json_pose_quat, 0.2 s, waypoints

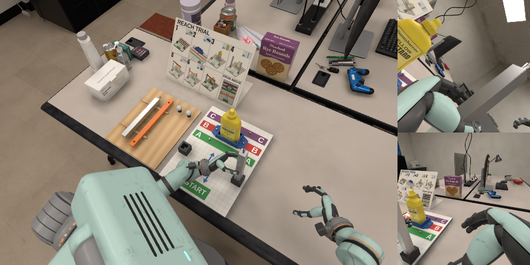R 406 -260 233, 7 69 -72, 99 -10 0, 68, tips 13 -1 104, 18 79 105, 4 80 106. L 460 -48 157, -10 -96 24, -100 9 -2, 38, tips 13 -14 105, 18 -65 105, 3 -65 106. Base. Camera 97 -126 975, 44 28 -85, 46 -89 -6
{"right": {"position": [0.406, -0.260, 0.233], "rotation": [0.250, -0.687, -0.622, -0.280], "gripper": 0.068, "thumb": [0.013, -0.001, 0.104], "index": [0.018, 0.079, 0.105], "middle": [0.004, 0.080, 0.106]}, "left": {"position": [0.460, -0.048, 0.157], "rotation": [0.579, 0.407, -0.460, 0.536], "gripper": 0.038, "thumb": [0.013, -0.014, 0.105], "index": [0.018, -0.065, 0.105], "middle": [0.003, -0.065, 0.106]}, "base": [0.000, 0.000, 0.000]}

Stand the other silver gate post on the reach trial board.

{"right": {"gripper": 0.069, "thumb": [0.013, -0.002, 0.104]}, "left": {"position": [0.461, -0.037, 0.156], "rotation": [0.579, 0.408, -0.460, 0.535], "middle": [0.004, -0.064, 0.106]}}
